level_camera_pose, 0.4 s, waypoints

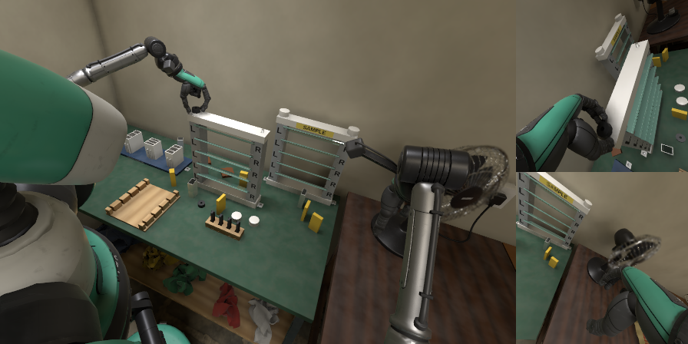R 301 360 338, 2 100 -1, 64 0 77, 66, tips 15 6 125, 23 87 126, 6 87 126, -10 40 66, -21 39 60. L -184 379 821, 1 100 0, -90 1 -44, 33, tips 16 -22 124, 24 -70 125, 6 -70 125, -10 -43 57, -22 -41 51. Base. Camera 721, 6 62 78, 99 -10 0
R575590334502600499564500577066t500500500i500500500m500500500r500500500l500500500 L454595455501600500410501456033t500500500i500500500m500500500r500500500l500500500 B500500500

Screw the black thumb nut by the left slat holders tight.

R575590334502600499564499577065r500500499 L454595455501600500470500405034t499500500m500499500r500502508l501502506
